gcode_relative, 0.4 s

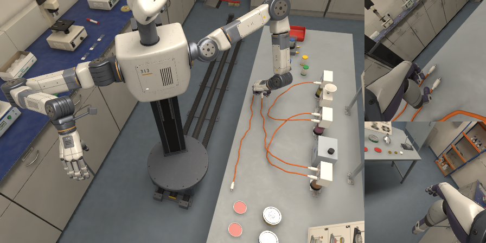R 421 -327 1116, 0 0 -100, 100 0 0, 96, tips 15 -12 123, 21 106 124, 4 106 125, -13 107 122, -28 104 102. L 47 534 838, -6 8 -99, 79 62 0, 13, tips 17 -28 106, 18 -67 108, 6 -43 74, -10 -40 66, -22 -39 60. Base. Camera 973 8 1928, -62 5 -78, 20 98 -10

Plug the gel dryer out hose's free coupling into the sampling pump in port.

T2 G91 G1 X-10.8 Y13.8 Z-29.2 A0.0 B0.0 C1.3 S12.9
